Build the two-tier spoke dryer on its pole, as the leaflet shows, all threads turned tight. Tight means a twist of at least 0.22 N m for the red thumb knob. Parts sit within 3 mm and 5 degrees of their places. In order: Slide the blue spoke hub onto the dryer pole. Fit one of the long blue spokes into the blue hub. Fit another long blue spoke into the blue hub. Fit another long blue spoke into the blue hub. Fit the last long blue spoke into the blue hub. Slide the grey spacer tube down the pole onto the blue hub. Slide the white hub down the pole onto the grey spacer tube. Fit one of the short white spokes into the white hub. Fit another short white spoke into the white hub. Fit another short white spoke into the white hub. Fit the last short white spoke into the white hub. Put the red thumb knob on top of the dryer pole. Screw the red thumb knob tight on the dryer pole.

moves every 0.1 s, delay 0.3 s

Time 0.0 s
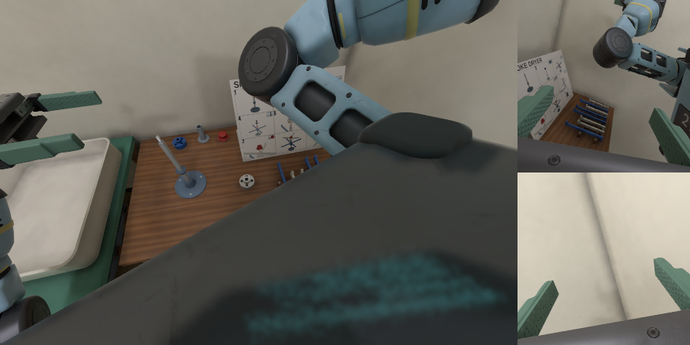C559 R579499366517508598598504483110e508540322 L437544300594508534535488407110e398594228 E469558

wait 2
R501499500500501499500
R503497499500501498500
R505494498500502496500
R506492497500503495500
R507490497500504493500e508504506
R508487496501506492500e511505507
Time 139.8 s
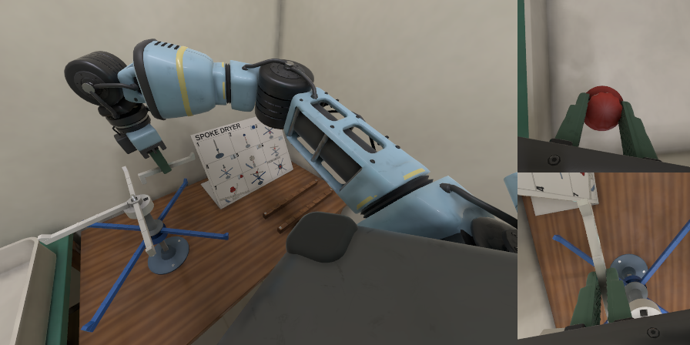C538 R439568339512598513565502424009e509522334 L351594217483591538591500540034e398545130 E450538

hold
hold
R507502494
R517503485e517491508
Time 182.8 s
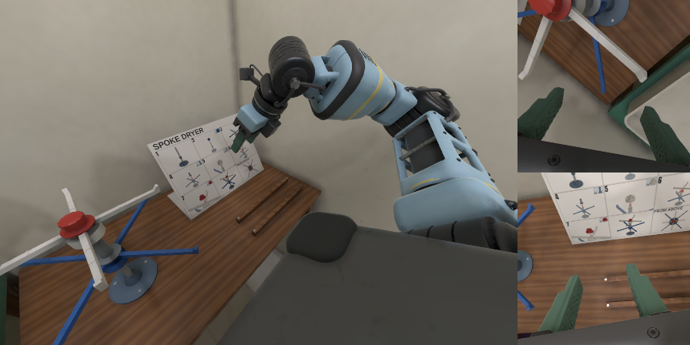C538 R489557352455584531558501581050e587535342 L381559277485593533481530406088e390530185 E450538

hold
hold
hold
hold
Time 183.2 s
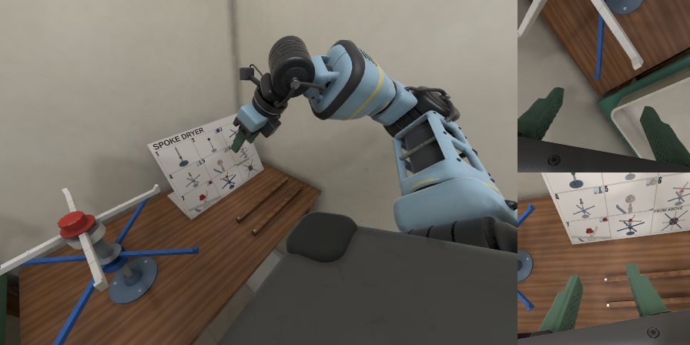C538 R489557352455584531558501581050e587535342 L378560274483591537494536407088e389531181 E450538

hold
hold
hold
hold
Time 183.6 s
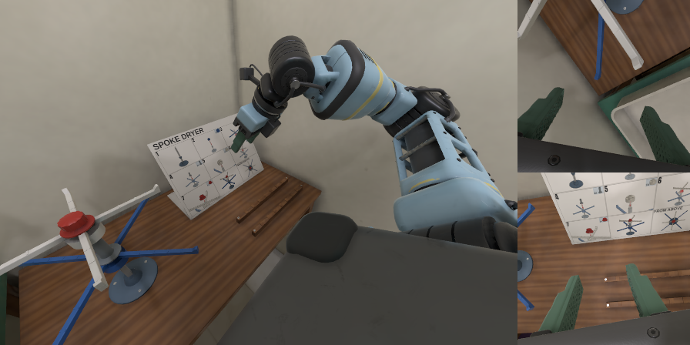C538 R489557352455584531558501581050e587535342 L378560274483591537494536407088e389531181 E450538

hold
hold
hold
hold
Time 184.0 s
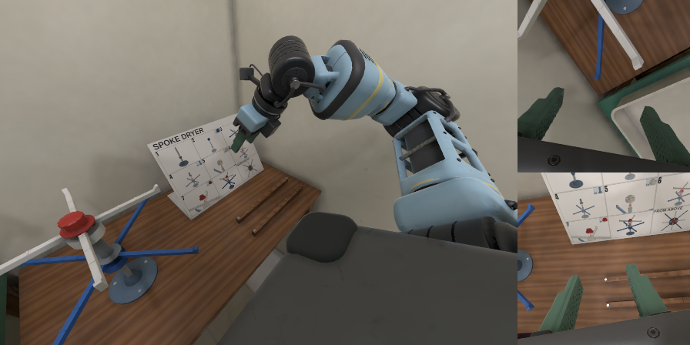C538 R489557352455584531558501581050e587535342 L378560274483591537494536407088e389531181 E450538

done
